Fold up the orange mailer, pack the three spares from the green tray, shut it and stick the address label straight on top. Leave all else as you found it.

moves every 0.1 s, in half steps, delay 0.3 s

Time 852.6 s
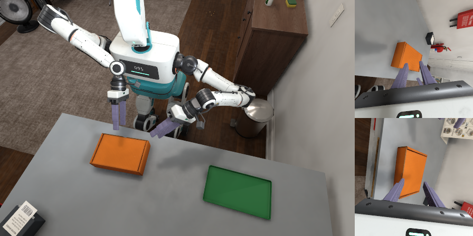C560 R427693351491571430490430430066e375608429 L472681334423556471449418476038e577686384

hold
B500500504
B500500516
B500500533
L502500500 B500500549
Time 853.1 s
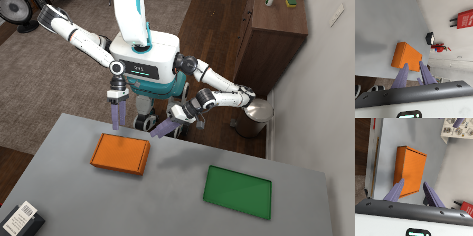C560 R427692351490571430490429430066e376608429 L472681334423556471449418476038e577686384

R502500500 L504500499 B500500559
R502500500 B500500565
B500500565
B500500560
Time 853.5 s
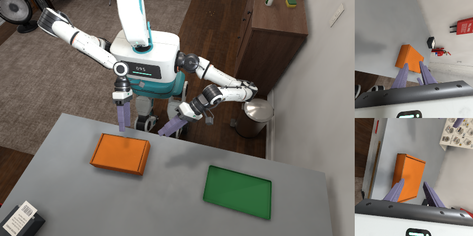C560 R437693348497571429496429429066e379608421 L483681335426556464451418471038e583686395

B500500549
B500500535
B500500518
R498500500
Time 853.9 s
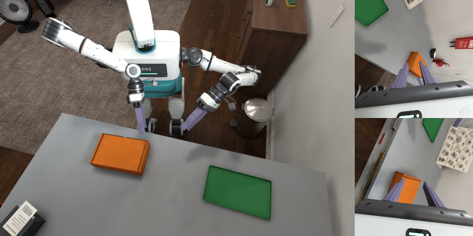C560 R458693346510571430510429430066e387608406 L506681342434556450458417463038e593686421

L496500499
R498500500
hold
hold
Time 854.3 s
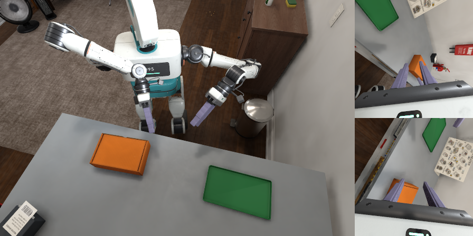C560 R466693346515571431515429431066e391608401 L514681345438556446460417460038e595686430

R493500497500502500500
R461504477498510502500
R424506456495518505500e465514488
R406508447495522507500e455524478
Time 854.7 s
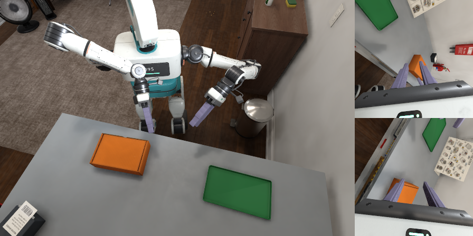C560 R465693346515571431515429431066e390608402 L513681345438556446460418460038e595686429

R404510445495524507500e460520483
R406510445495524507500e460524483
R406508447495524507496e457530480
R406508447495524507500e460530481
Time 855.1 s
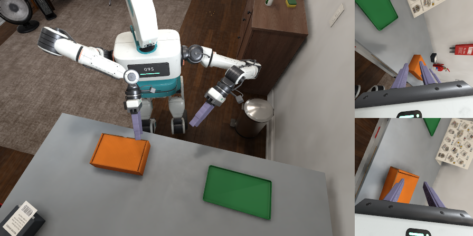C560 R449694337503569428508428431066e384611399 L513681345438556446460418460038e595686429

R406508447493524505492e459536479
R407506449493524505500e460536481
R407506449495524507496e457546478
R407506449495524507500e454558474
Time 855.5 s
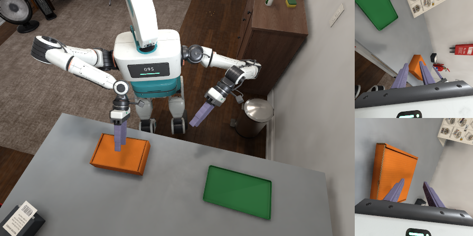C560 R429696325487566426499426433059e375617395 L513681345438556446460417460038e595686429

R406508447495524507496e459552479
R407508449493524507500e466548484
R407506451493524507496e473542487
R407506449495524507500e473546487
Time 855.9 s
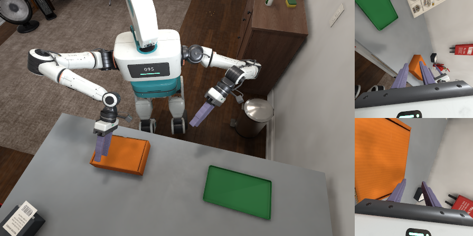C560 R408698313471563428491423437050e364627391 L513681345438556446460418460038e595686429

R407506449495522507496
R407508451493522507500e486538489
R409506450493524505500e489540486
R409508450495524505500
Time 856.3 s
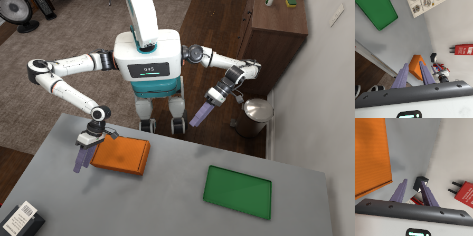C560 R387699302455559433484420442042e358637387 L513681345438556446460417460038e595686429

R407508451495522507500
R407506451493522507500
R411506450493522507497
R413506450495516505500e508534480
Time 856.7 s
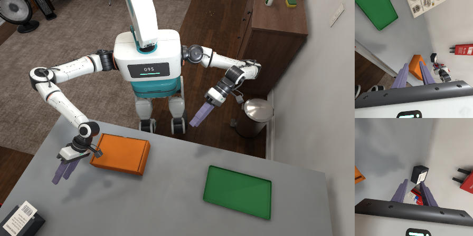C560 R367701291441554440478418448042e356645384 L513681345438556446460418460038e595686429

R419506452496510503500e501536485
R448504471
hold
R504496497
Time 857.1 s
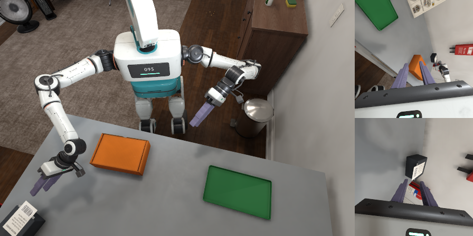C560 R347702280430549448474415454042e358651380 L513681345438556446460418460038e595686429

hold
hold
hold
hold
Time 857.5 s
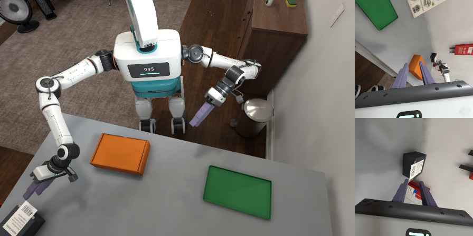C560 R342703278430549448474414455039e358654379 L513681345438556446460418460038e595686429

R500500500
R497510496
R492528489
R487540486
R487544484
R486538482
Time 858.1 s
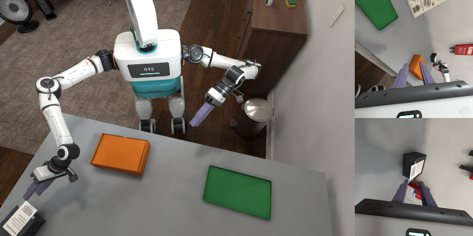C560 R342704277430549448474414455039e358654379 L513681345438556446460418460038e595686429

R483532477
R480522469500502500500
R479512463
R484500469500500500495
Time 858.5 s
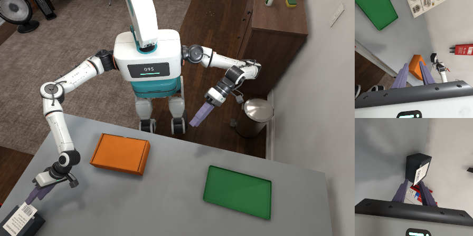C560 R339713274430549448474414455039e360659377 L513681345438556446460418460038e595686429

R491490483
R497484493
R497480496
R498486498500500500495
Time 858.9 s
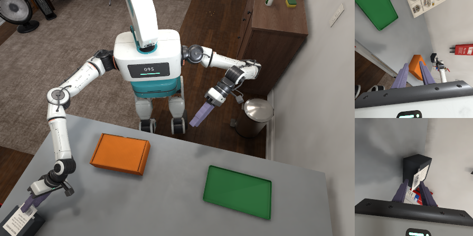C560 R335715267429549449473415455039e365664373 L513681345438556446460418460038e595686429

R498494498
R500498498500500500495
hold
R500500502500500500495
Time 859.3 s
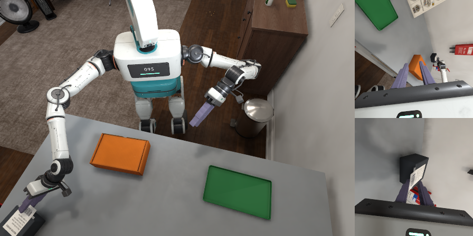C560 R334711266429549449473415455029e366663373 L513681345438556446460418460038e595686429

hold
R500500500500500500495
hold
R500500500500500500496
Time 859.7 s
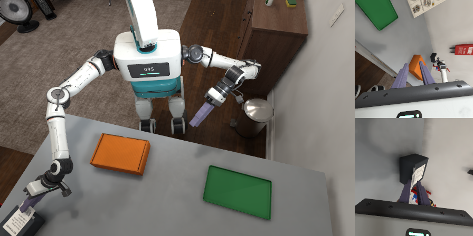C560 R334711266429549449473415455019e366663373 L513681345438556446460418460038e595686429

hold
R500500500500500500497
hold
R500500500500500500497
